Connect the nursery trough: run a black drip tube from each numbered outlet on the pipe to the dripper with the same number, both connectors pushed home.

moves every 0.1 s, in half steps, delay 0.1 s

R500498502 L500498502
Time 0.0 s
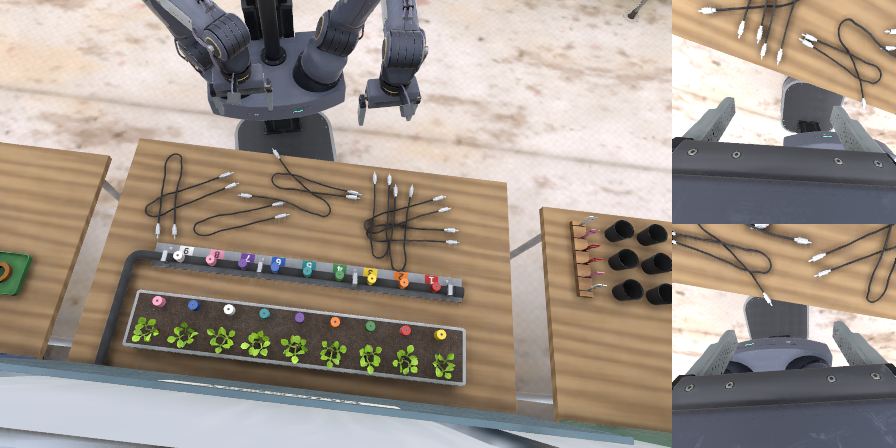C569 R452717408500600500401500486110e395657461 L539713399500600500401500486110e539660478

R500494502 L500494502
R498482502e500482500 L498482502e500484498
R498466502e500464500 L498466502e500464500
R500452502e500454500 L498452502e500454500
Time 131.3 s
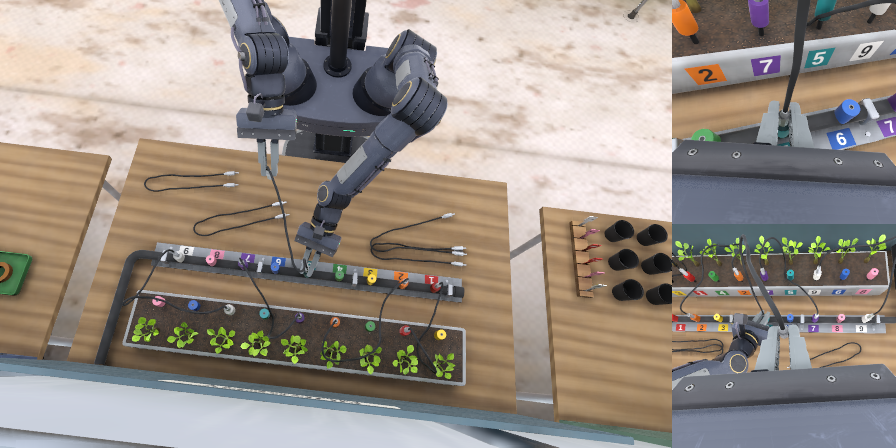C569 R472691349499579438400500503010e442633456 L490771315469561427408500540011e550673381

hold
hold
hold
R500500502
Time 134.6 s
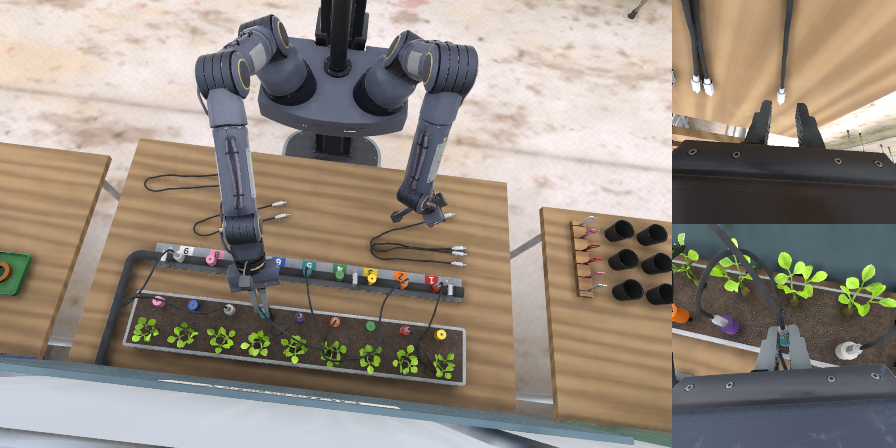C569 R465750287511577438402500482010e449669394 L588776363552584515473500596027e562657392

hold
R500508502
R502516502
R500518502
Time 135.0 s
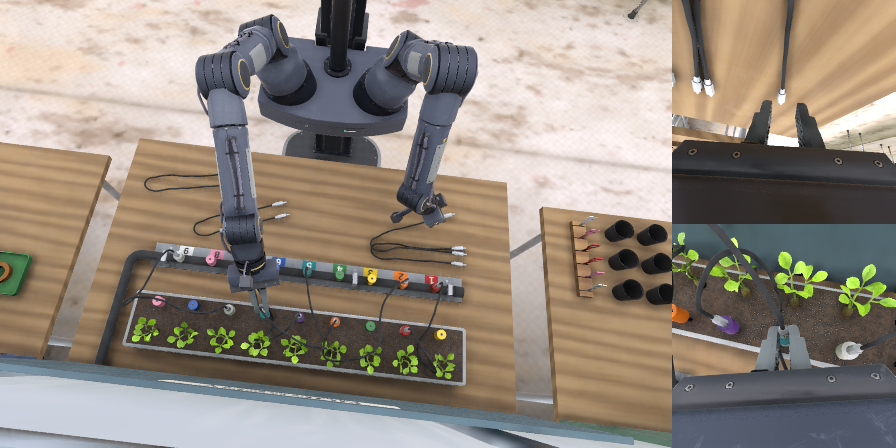C569 R465751287511577438402500482010e449670393 L588776363552584515473500596027e562658392

R498516502
R498516504
R501518506502500500500
R501518506504500502500
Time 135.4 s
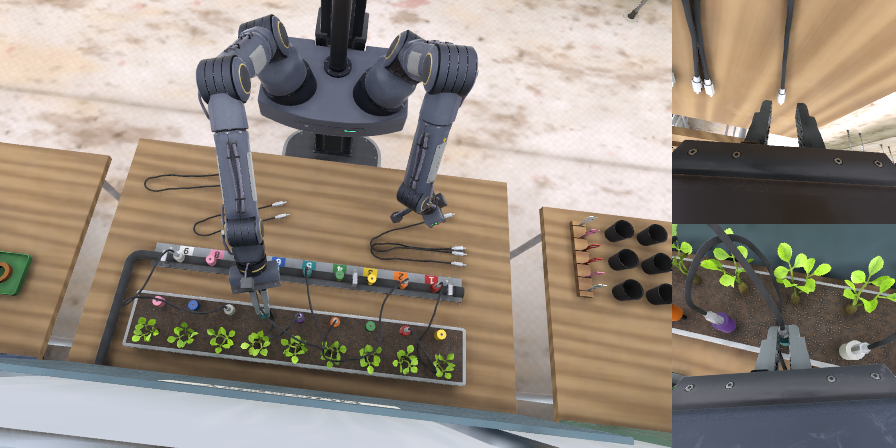C569 R465754287511577437402500482010e449671392 L588776363552584515473500596027e562657392

hold
hold
L498498502
R501514506
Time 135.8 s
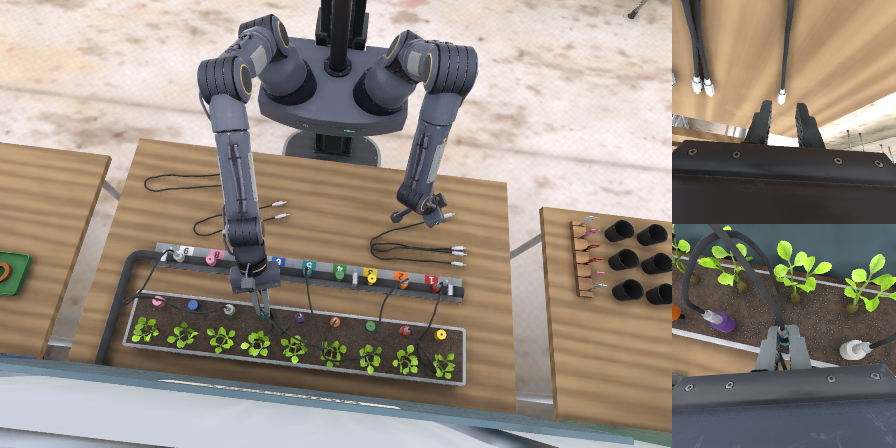C569 R465755287511577437402500482010e449672392 L588776363552584515473500596027e562658391

R499524508506500499500
R499538510508500499500
R499552512510500501500
R500562516512500503500
R500564516514498502500
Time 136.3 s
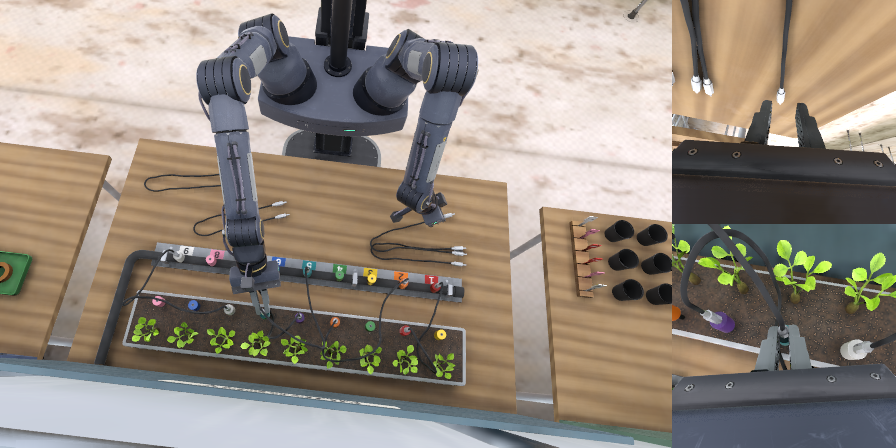C569 R465756287511576436402500483010e449672392 L588776364552584515473500596027e562658391

R500556514
R499530510510500501500
R501510506506500501500
R501506506
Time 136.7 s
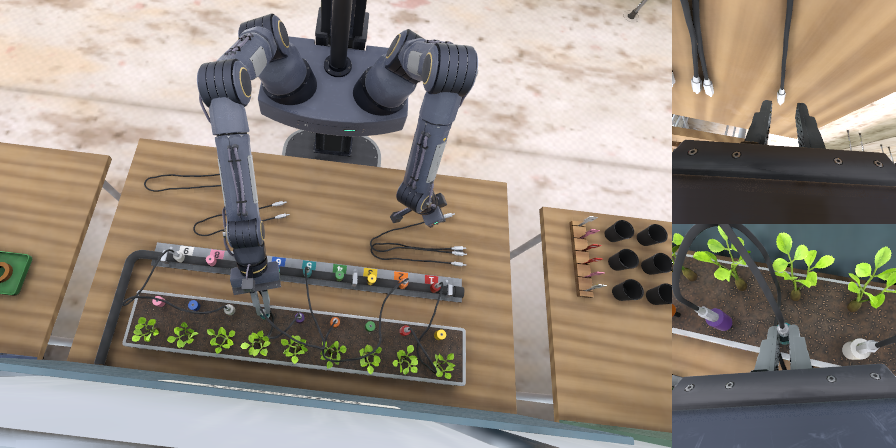C569 R465758287511577437402500482011e449673391 L588776363552584515473500596027e562658391

hold
R501504506502500500500
hold
hold
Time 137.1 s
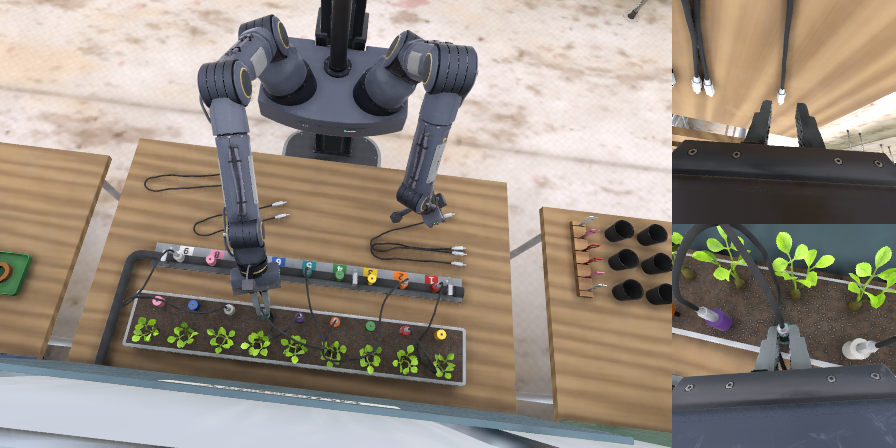C569 R465758287511578438402500482010e449673391 L588776363552584515473500596027e562658392

R500502504
R500500502500500500510
R500498502
hold
R500498502
R500494502
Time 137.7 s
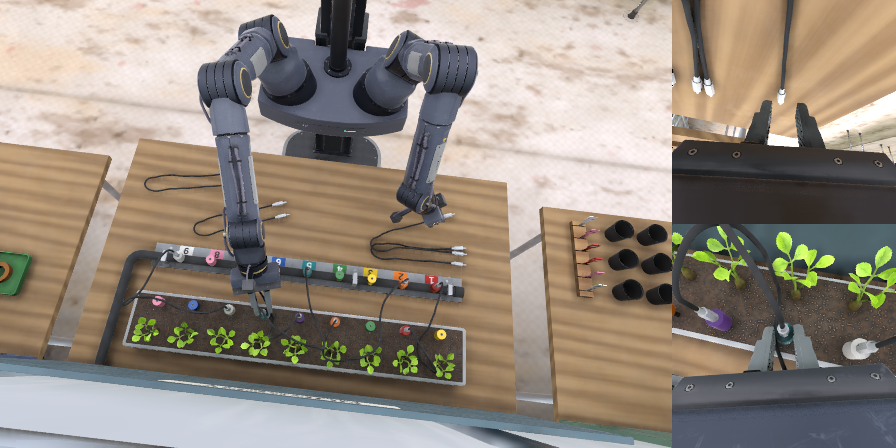C569 R465758287511578438402500482020e449673391 L588776363552584515473500596027e562657392

R501474494
R502454486
R501466490
R500486498
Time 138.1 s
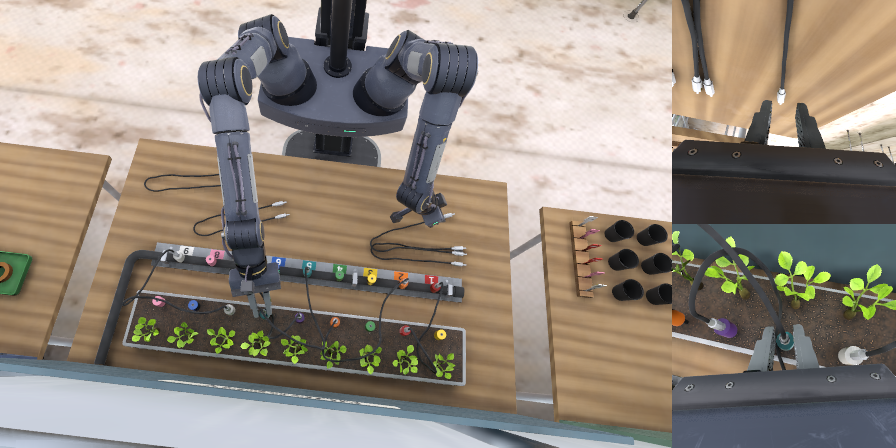C569 R465752285511577438402500482020e450672392 L588776363552584515473500596027e562657392

R500498502
hold
R500500502500500500480
hold
hold
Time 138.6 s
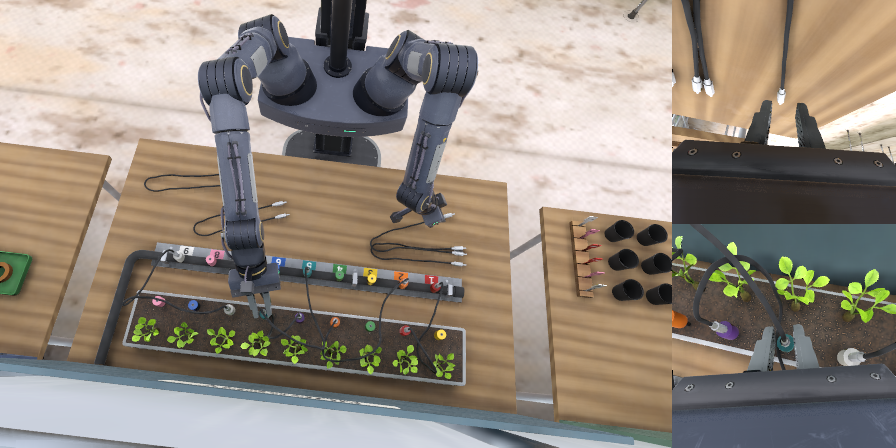C569 R465751285511578438402500482020e450672392 L588776363552584515473500596027e562657392

hold
hold
R498502504500500500500
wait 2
R499518508504500500500
R499534512508500501500
